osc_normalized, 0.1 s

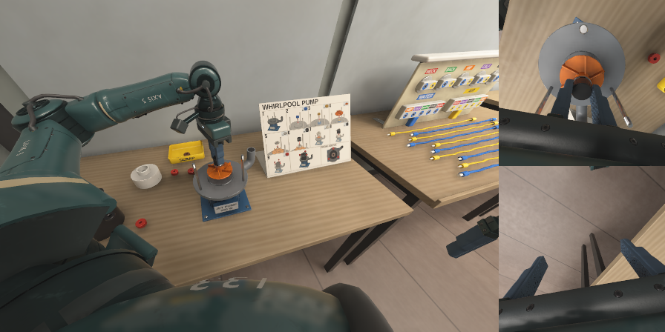R 383 -279 206, 0 0 -100, 0 100 0, 110. L 394 305 205, 0 0 -100, 46 89 0, 27. Base. Head 29 41. Camera 103 40 507, 66 36 -66, 48 -88 0

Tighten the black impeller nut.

[0.000, 0.000, 0.000, 0.000, 0.000, 0.000, -1.00, 0.000, 0.000, 0.000, 0.000, 0.000, 0.000, 0.75, 0.000, 0.000, 0.000, 0.000, 0.000]
